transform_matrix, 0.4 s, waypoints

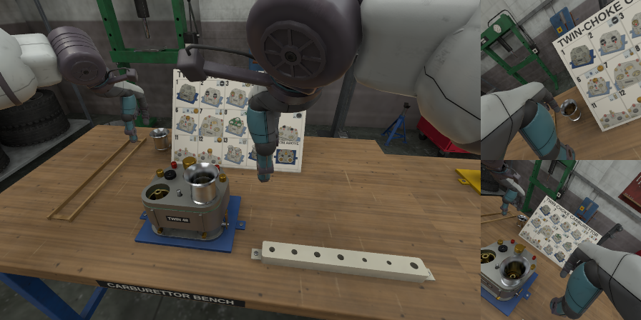R 707 -131 1055, 2 0 -100, 99 13 2, 31, tips 21 22 153, 22 92 155, 8 54 92. L 929 256 972, 1 0 -100, -98 -17 -1, 56, tips 21 -5 153, 22 -110 155, 9 -54 92. Camera 385 -147 1284, 80 14 -59, 16 -99 -1
right matrix: -0.134 0.991 0.016 0.707 0.991 0.134 0.005 -0.131 0.003 0.017 -1.000 1.055; gripper: 0.031; thumb: 0.021 0.022 0.153; index: 0.022 0.092 0.155; middle: 0.008 0.054 0.092
left matrix: 0.174 -0.985 0.011 0.929 -0.985 -0.174 0.001 0.256 0.001 -0.011 -1.000 0.972; gripper: 0.056; thumb: 0.021 -0.005 0.153; index: 0.022 -0.110 0.155; middle: 0.009 -0.054 0.092

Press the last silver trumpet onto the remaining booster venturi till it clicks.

right matrix: -0.140 0.990 0.005 0.718 0.990 0.140 0.004 -0.206 0.003 0.006 -1.000 1.043; gripper: 0.023; thumb: 0.022 0.027 0.153; index: 0.022 0.087 0.155; middle: 0.008 0.054 0.093
left matrix: 0.243 -0.970 0.031 1.007 -0.970 -0.243 0.004 0.250 0.004 -0.031 -1.000 0.940; thumb: 0.021 -0.006 0.153; middle: 0.009 -0.054 0.093
